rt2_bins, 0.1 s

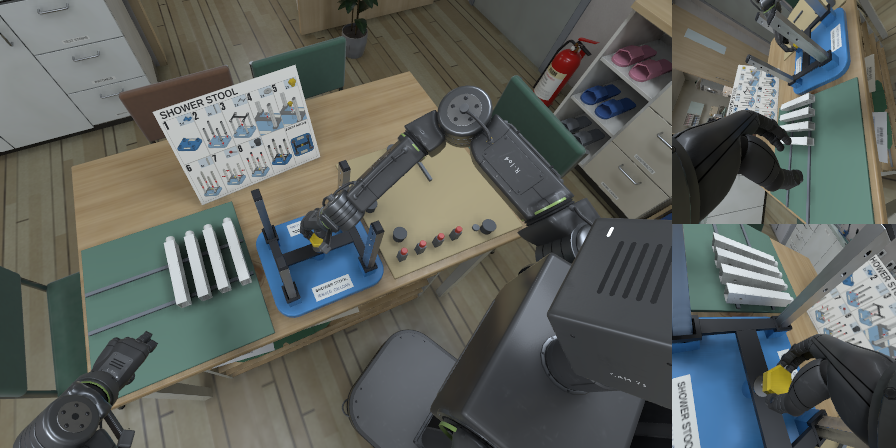R 525 -56 869, -16 -3 -99, 98 12 -17, 32, tips 13 16 104, 20 61 105, 5 61 105, -8 34 48, -18 34 44. L 580 389 991, 33 11 -94, -28 96 1, 35, tips 13 -16 105, 20 -63 106, 5 -63 106, -8 -34 56, -18 -33 50. Base. Camera 254 223 1683, 28 -37 -88, -78 -63 2

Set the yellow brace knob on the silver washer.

0 128 128 125 127 126 126 201 128 128 128 128 128 128 128 128 128 128 128 128 128 128 128 128 128 128 128 128 128 145 128 128 128 128 128 128 128 128 128 128 128 128 128 128 128 128 128 128
